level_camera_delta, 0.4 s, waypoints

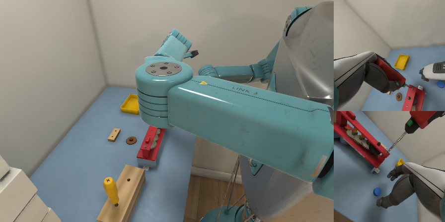R 58 584 697, 0 100 0, -98 0 21, 70, tips 15 4 125, 24 89 125, 7 89 125. L -39 402 650, -3 100 4, 67 6 -74, 35, tips 22 -17 124, 22 -69 125, 5 -65 125. Base. Camera 657, 0 63 77, 100 0 0

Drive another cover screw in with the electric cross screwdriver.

R500500500500500500501t500501500i500500500 L502496501501490499485t490467491i499521493m500516492 B500500500
